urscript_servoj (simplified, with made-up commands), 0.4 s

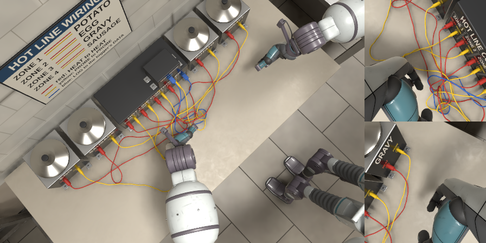R joints 92 48 -83 118 -111 73 -14, 648 -53 150, 22 76 -62, 7 -64 -76, 28, tips 24 24 134, 25 92 135, 9 54 93. L joints 113 71 -107 106 -87 59 -60, 673 335 151, 11 -78 -62, -15 -63 76, 29, tips 24 -24 133, 24 -92 135, 9 -54 93. Torso joints 501. Base. Camera 571 450 1260, 13 -12 -98, -73 -68 -2
right: servoj([1.6027, 0.8380, -1.4541, 2.0562, -1.9442, 1.2786, -0.2442])
right: rq_move(194)
right: set_thumb([0.024, 0.024, 0.134])
right: set_index([0.025, 0.092, 0.135])
right: set_middle([0.009, 0.054, 0.093])
left: servoj([1.9646, 1.2347, -1.8742, 1.8430, -1.5134, 1.0237, -1.0402])
left: rq_move(193)
left: set_thumb([0.024, -0.024, 0.133])
left: set_index([0.024, -0.092, 0.135])
left: set_middle([0.009, -0.054, 0.093])
set_torso([0.501])
set_base([0.000, 0.000, 0.0000])

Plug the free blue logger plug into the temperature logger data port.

halt
